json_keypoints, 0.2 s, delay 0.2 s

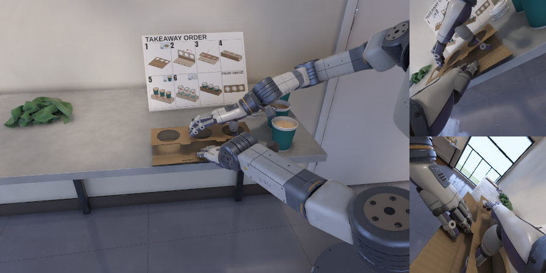R 591 -199 788, 31 5 -95, 94 14 31, 96, tips 16 -37 106, 21 130 107, 4 130 108, -13 131 104, -31 125 83. L 575 -98 733, 5 -14 -99, -30 94 -14, 30, tips 56 -104 75, 27 -143 97, 4 -154 101, -18 -145 98, -40 -123 85. Base. Camera 640 563 1279, -2 -85 -52, -100 2 0
{"right": {"points": [553.8, -205.4, 902.2, 536.2, -207.3, 770.1, 645.2, -190.9, 806.2], "thumb": [16.4, -36.6, 106.5], "index": [21.1, 129.6, 107.3], "middle": [4.0, 130.2, 108.0], "ring": [-12.8, 130.6, 104.1], "little": [-31.1, 125.3, 83.0]}, "left": {"points": [568.7, -81.2, 851.6, 567.3, -73.9, 729.2, 582.1, -121.2, 736.5], "thumb": [55.9, -103.6, 74.7], "index": [26.6, -143.4, 97.3], "middle": [4.0, -154.2, 100.9], "ring": [-17.6, -144.5, 97.9], "little": [-39.8, -123.1, 85.3]}, "base": [0.0, 0.0, 0.000]}

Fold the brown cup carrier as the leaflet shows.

{"right": {"points": [548.1, -203.3, 887.3, 531.3, -204.6, 755.1, 640.2, -189.1, 791.9], "thumb": [16.4, -36.6, 105.5], "index": [21.8, 129.4, 106.9], "middle": [4.0, 130.3, 108.5], "little": [-30.7, 124.9, 83.5]}, "left": {"points": [570.8, -84.5, 844.3, 568.4, -77.9, 723.3, 579.0, -111.3, 726.3], "thumb": [55.2, -103.7, 74.7], "index": [26.6, -141.4, 98.3], "middle": [4.0, -137.2, 116.9], "ring": [-17.6, -144.5, 96.9], "little": [-39.9, -123.2, 85.5]}, "base": [0.0, 0.2, 0.000]}
